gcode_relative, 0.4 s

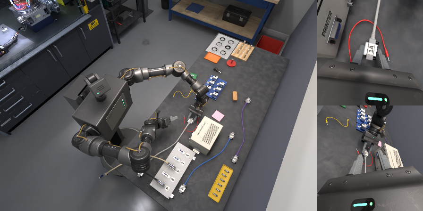R 467 165 184, 51 76 -40, 69 -9 71, 44. L 582 286 17, -12 -63 -77, -98 19 0, 36. Base. Camera 632 -418 1332, -23 47 -85, 92 40 -2

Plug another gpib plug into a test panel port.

T2 G91 G1 X-0.1 Y-0.6 Z10.8 A0.0 B0.0 C0.0 S0.0
